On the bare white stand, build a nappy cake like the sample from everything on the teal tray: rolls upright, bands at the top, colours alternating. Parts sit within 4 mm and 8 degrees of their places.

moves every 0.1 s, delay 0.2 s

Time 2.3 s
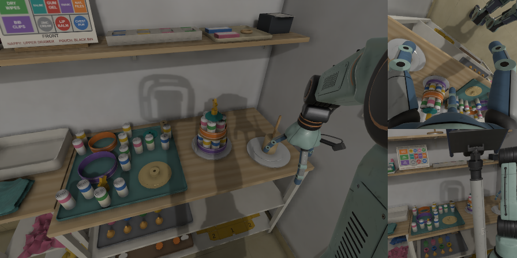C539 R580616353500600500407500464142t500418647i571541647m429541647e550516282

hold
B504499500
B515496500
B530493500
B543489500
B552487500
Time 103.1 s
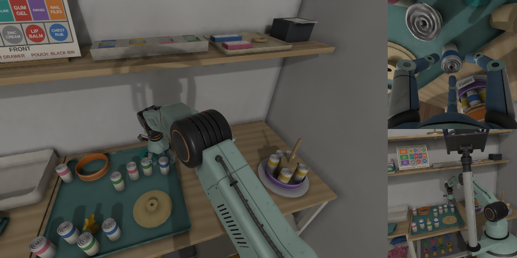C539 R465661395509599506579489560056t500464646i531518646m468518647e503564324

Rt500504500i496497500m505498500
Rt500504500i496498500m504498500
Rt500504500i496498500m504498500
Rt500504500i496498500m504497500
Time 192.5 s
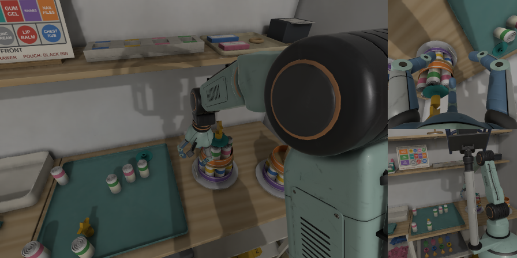C539 R496628370490599511434485574072t500456646i538522646m462522646e530523294

R439517511499495500500
R438518513499496500500
R438518513499496500500
R440517513500495500500
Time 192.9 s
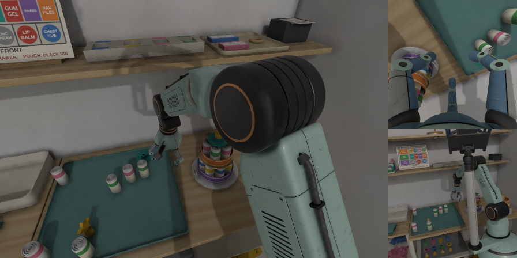C539 R469635375491599508429488569072t500456646i538522646m462522646e516534304

R441517513500495500500
R442517512500496500500
R448518511500497500500
R455519510500497500500
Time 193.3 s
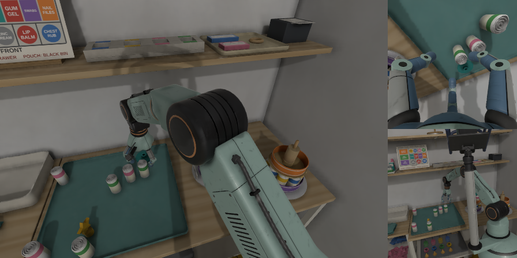C539 R443642380492599507424490564072t500456646i538522646m462522646e500551313

R468518508500498500500
R478515505500498500500
R488511503
R495508501
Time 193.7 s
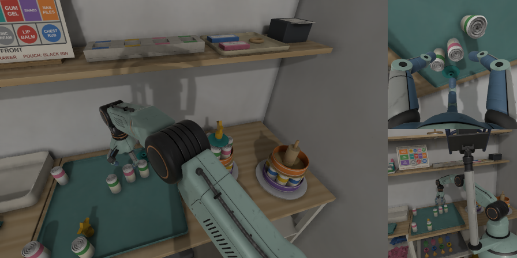C539 R428650383493600506422491561072t500456646i538522646m462522646e490569317

hold
hold
hold
hold
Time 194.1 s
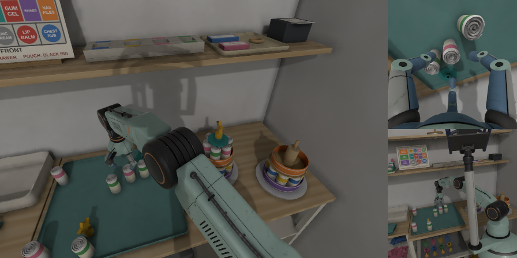C539 R427652384493600506421490561072t500456646i538522646m462522646e489572318

hold
R500505500t500504500i496498500m504497500
R500510500500500501500
R500518500t500504500i496498500m504498500
R500522501t500504500i496498500m504498500
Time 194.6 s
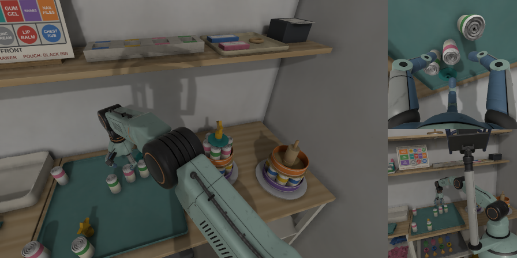C539 R427654384492599506421490561066t500459646i536521647m464520646e489572318

R500519501t500504500i496498500m504498500
R500512500t500504500i496498500m504498500
R500506500t500504500i496498500m504498500
R500502500t500504500i496497500m504498500
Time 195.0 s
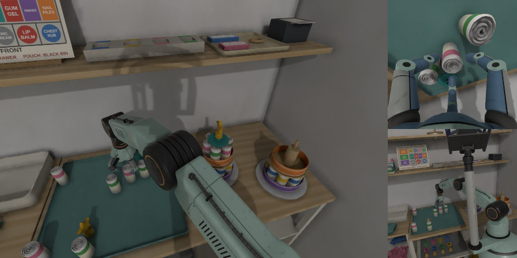C539 R427661384492599506421490561056t500464646i531518647m469518647e488575319

Rt500504500i496497500m504498500
Rt500504500i496498500m504497500
Rt500504500i496498500m504497500
Rt500504500i496498500m504498500
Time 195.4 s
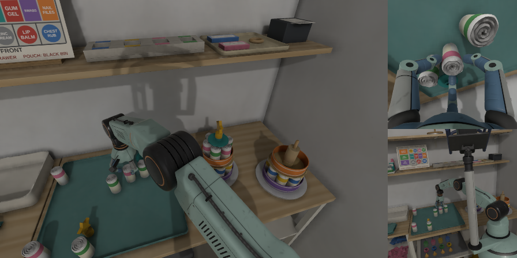C539 R427662384492599506421490561046t500469646i527515646m473516646e488575319

Rt500504500i496498500m504498500
Rt500501500i498499499m502499499
R500497500t500504498i493496497m507496497
R501492499t500508497i488493495m511493495
R506486494500499500500t500509497i488493495m512493495
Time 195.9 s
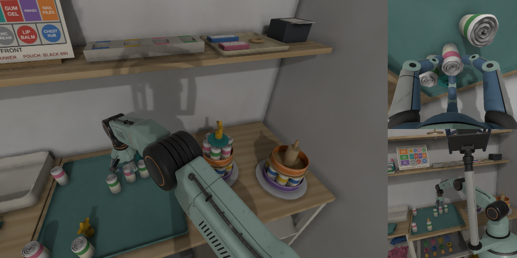C539 R427662384492599506421490561041t500471647i525514647m475514647e488575319

R513483488500497500500
R521479480500496500500
R529476473500495500500
R537476466500494500500
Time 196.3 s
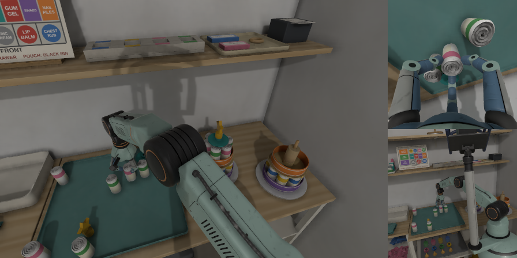C539 R430656380491599506420489559039t500472646i523514646m476513646e493562315

R543479460499493499500
R545481459499492499500
R546481460499492499500
R549480465499492499500
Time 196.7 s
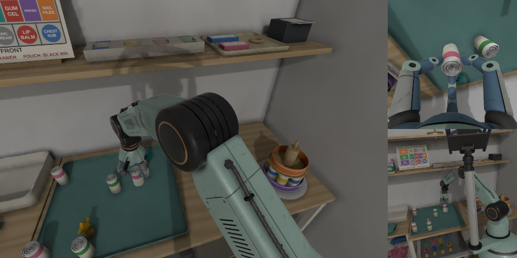C539 R447646365490599506415489551039t500472646i523514646m476513646e506539304

R551480473499492499500
R553481485499492499500
R555481496499491499500
R557481507499492499500
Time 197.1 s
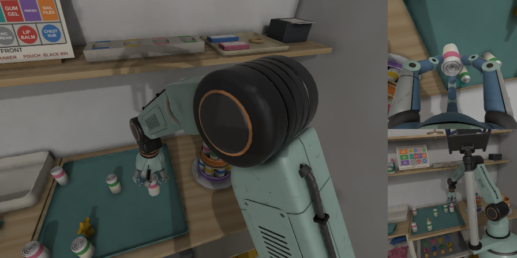C539 R468638351490599504409489540039t500472646i523514646m476513646e521525292

R559481515500492499500
R560481518500492499500
R561481519500492499500
R562481519499492499500
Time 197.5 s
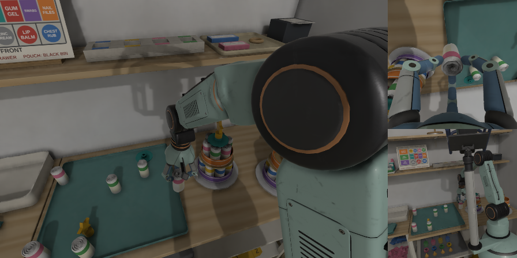C539 R493630354489599503405489529039t500472646i523514646m476513646e533519286

R561481519499492499500
R562480520500492499500
R561481520500492499500
R562481520500491499500
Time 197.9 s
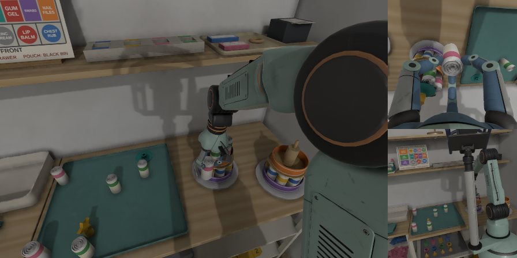C539 R519621361489599501402489517039t500472646i523514646m476513646e540518285

R561481519500492499500
R561481519500492499500
R561481519500492499500
R561481519500492499500
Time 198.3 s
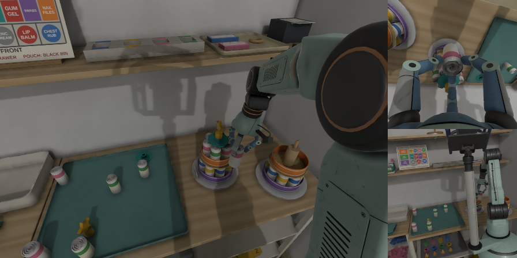C539 R546613369488599500401488505039t500472646i523514646m476513646e546519289

R562481519500492499500t500509497i490493496m511494496
R561482519500492499500
R561482518500492499500
R560481518500492499500
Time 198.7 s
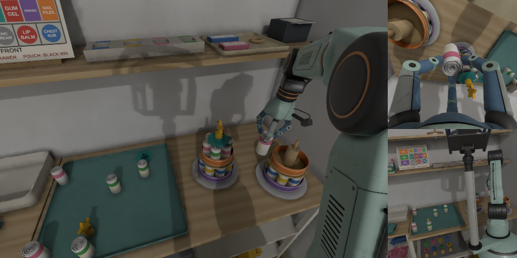C539 R572604376489599498401488492039t500472646i524513646m476513646e555524298

R559482517500492500500
R556487516500493500500
R550493515501494499500
R540502512501495499500
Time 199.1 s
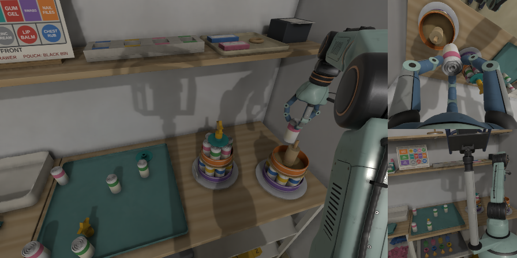C539 R598596384488599497403488480039t500472646i524513646m477513646e569534310

R530513509500496499500
R518525506
R509534503500499500500
R503539501
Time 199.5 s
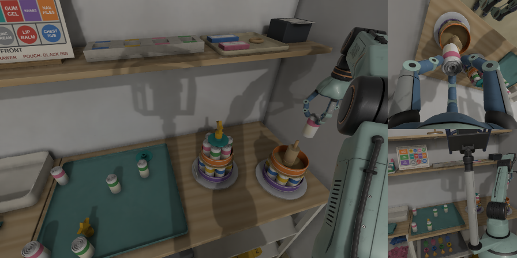C539 R614599389489599496404489473039t500472646i524513646m477513646e578544316

R500540500
R499535500
R500528500
R500519500
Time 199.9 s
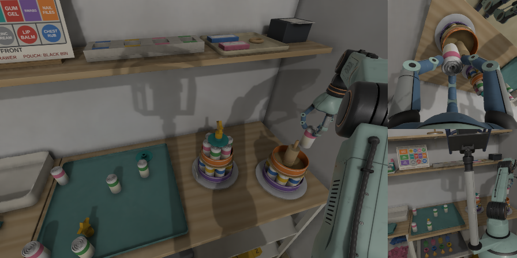C539 R615616389489599496404488473039t500472646i524513646m477513646e578545317

R500511500
R500505500
hold
hold
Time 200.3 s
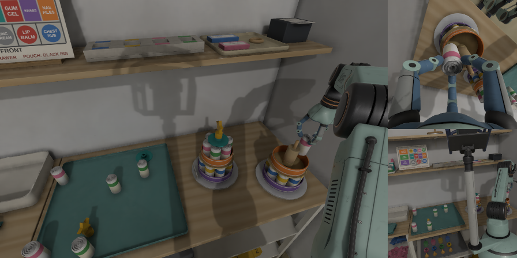C539 R616623389489599496404489473039t500472646i524513646m477513646e578546318

hold
hold
R498501499500500499500
R497502499501500498500
R496503499501500498500
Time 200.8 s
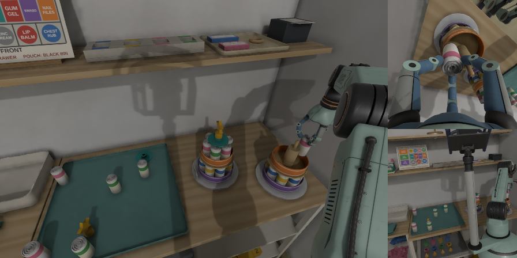C539 R615624389490599496404489473039t500472646i524513646m477513646e578546318

R496506499500500498500
R498508500m510493496
R499509500
R500512500
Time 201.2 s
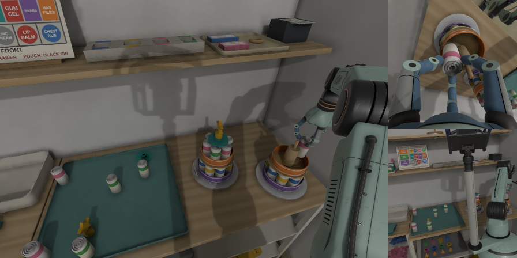C539 R614626388492600497404492473039t500472646i524513646m476513646e576544317

R500514500
R500515500
R500514500
R500511500
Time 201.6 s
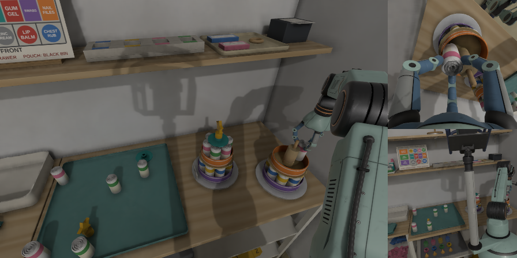C539 R614632388492600497404492473039t500472646i524513646m476513646e577546318

R500507500
R500504500
hold
hold
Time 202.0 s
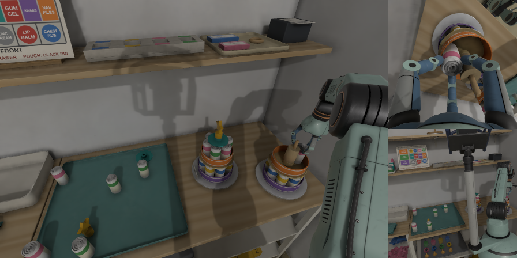C539 R614635389493600497404492473039t500472646i524513646m476513646e577546319

Rt500505498i495497498m505497498
Rt500499500i499500500m501500500
Rt500498500i502501500m498501500
Rt500496500i503502500m496502500
Rt500490500i510506500m490506500
Rt500486500i513508500m487508500
Rt500490500i510506500
hold
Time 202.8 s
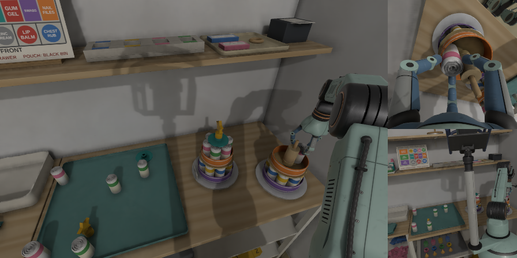C539 R614635388492600497404492473055t500464646i530517646m470517646e577546319

Rm498501500
hold
R500497500
R500493500
